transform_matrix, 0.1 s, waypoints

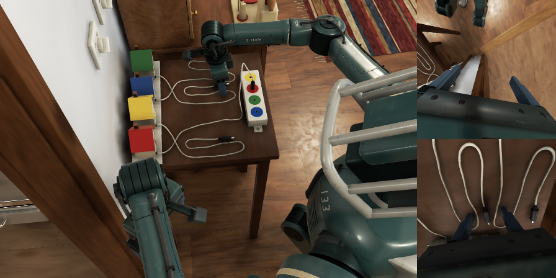R 557 -281 773, -7 -7 -100, 65 -76 1, 61. L 369 253 1006, 0 0 -100, 0 100 0, 110. Base. Camera 117 426 1769, 31 -44 -84, -85 -52 -4
right matrix: 0.755 0.653 -0.066 0.557 0.650 -0.757 -0.066 -0.281 -0.093 0.007 -0.996 0.773; gripper: 0.061
left matrix: -1.000 0.000 0.000 0.369 0.000 1.000 0.000 0.253 0.000 0.000 -1.000 1.006; gripper: 0.110
base: 0.000 0.000 0.000

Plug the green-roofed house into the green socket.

right matrix: 0.755 0.653 -0.066 0.557 0.649 -0.758 -0.066 -0.281 -0.093 0.007 -0.996 0.776
base: 0.000 0.000 0.001
